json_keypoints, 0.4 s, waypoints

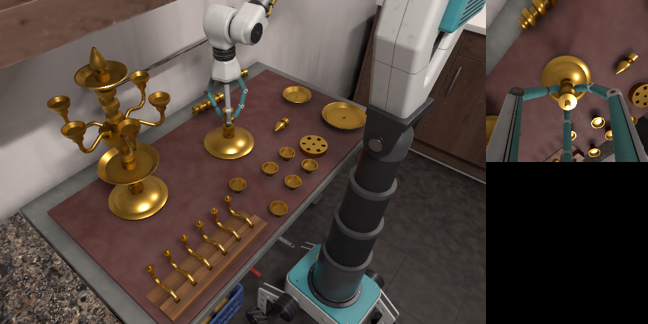R 435 109 114, -2 -2 -100, -94 -34 2, 32, tips 0 -22 198, 19 12 199, -19 12 199. Base. Camera -207 698 791, 50 -51 -70, -71 -70 1
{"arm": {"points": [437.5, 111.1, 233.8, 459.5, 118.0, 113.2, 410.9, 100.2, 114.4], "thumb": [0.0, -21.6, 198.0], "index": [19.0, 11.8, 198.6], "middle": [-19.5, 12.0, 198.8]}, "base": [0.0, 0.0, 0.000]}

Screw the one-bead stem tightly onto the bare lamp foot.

{"arm": {"points": [436.6, 111.5, 229.8, 451.7, 115.9, 109.4, 416.9, 103.2, 110.2], "thumb": [0.0, 5.3, 188.1], "index": [-16.8, -9.2, 181.6], "middle": [16.7, -10.7, 180.8]}}
